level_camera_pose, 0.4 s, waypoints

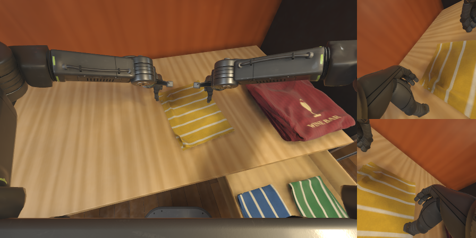R 121 444 439, 0 100 0, 1 0 100, 53, tips 12 6 105, 18 72 105, 3 72 105, -11 73 102, -23 75 92. L -83 445 449, 0 100 0, -9 0 -100, 53, tips 12 -7 104, 18 -73 105, 3 -73 105, -11 -72 103, -23 -75 92. Base. Head 0 54. Camera 1326, 0 82 58, 100 0 0
R530611360500600500501500600053t500500500i500500500m500500500r500500500l500500500 L479611362500600500491500400053t500500500i500500500m500500500r500500500l500500500 B500500500 E500500

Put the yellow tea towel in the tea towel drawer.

R530611360500600500501500600054i500499500 B507493534 E497496
